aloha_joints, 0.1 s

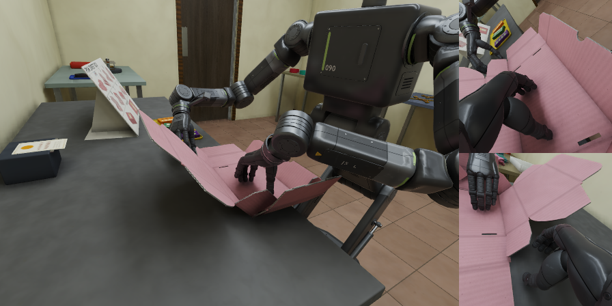R joints 23 38 -15 85 89 -70 -41, 467 -231 805, -11 39 -91, 66 72 23, 52, tips 15 13 124, 21 80 125, 4 81 125, -12 81 121, -28 83 109. L joints 43 28 -55 97 75 -73 -49, 392 31 796, 1 -1 -100, 14 99 -1, 86, tips 15 4 125, 21 -96 126, 4 -99 125, -12 -98 122, -27 -98 106. Torso joints 293. Base. Camera 764 412 1143, -52 -74 -43, -83 56 5
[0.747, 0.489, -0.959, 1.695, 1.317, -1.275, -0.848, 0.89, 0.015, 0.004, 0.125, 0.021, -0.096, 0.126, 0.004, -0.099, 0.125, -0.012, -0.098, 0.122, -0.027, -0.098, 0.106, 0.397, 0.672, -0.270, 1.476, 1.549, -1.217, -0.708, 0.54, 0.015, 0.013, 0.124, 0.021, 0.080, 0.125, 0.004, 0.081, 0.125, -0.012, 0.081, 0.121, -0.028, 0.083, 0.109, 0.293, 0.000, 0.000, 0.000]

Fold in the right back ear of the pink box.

[0.742, 0.488, -0.968, 1.682, 1.308, -1.275, -0.852, 0.72, 0.015, -0.008, 0.127, 0.021, -0.091, 0.127, 0.004, -0.095, 0.126, -0.012, -0.098, 0.122, -0.028, -0.099, 0.105, 0.400, 0.671, -0.269, 1.474, 1.550, -1.218, -0.708, 0.55, 0.015, 0.013, 0.124, 0.021, 0.080, 0.125, 0.004, 0.080, 0.125, -0.012, 0.081, 0.121, -0.027, 0.083, 0.109, 0.293, 0.000, 0.000, 0.000]
